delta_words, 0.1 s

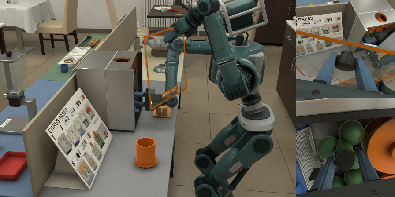R -90 774 1696, -99 -1 13, -1 -99 -15, 41. L 80 361 1345, -60 67 44, 59 1 81, 35. Base. Camera 1685, 0 41 91, 100 1 0

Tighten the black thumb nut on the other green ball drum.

R away 1 tipaway 29 tipright 4 L right 1 up 2 tipaway 0 close 35 B500500500
